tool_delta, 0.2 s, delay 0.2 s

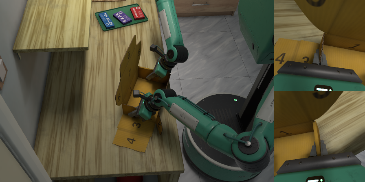R 65 1020 914, -52 84 16, 30 0 96, 10. L -18 1030 705, -62 77 18, 28 0 96, 2. Base. Camera 1048, 0 78 63, 100 0 0

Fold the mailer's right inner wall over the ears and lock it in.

R489499524500499501497 L493501508500500500498
